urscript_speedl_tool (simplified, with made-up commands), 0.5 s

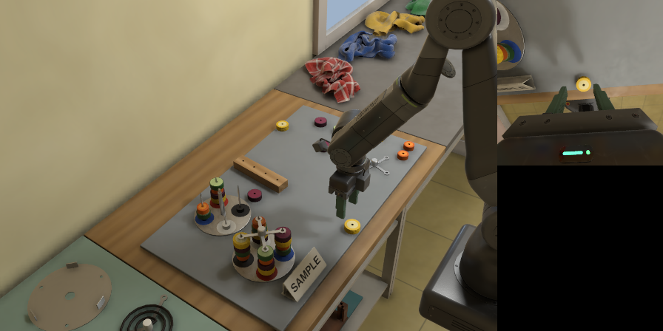R 182 895 922, 0 100 0, 60 0 80, 51. Base. Camera 983, -4 63 77, 100 6 0

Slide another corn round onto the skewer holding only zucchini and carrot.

speedl(in_tool([-0.023, 0.012, 0.074, 0.00, 0.00, 0.00]), a=5)
rq_move(138)
set_base([0.000, 0.000, 0.000])
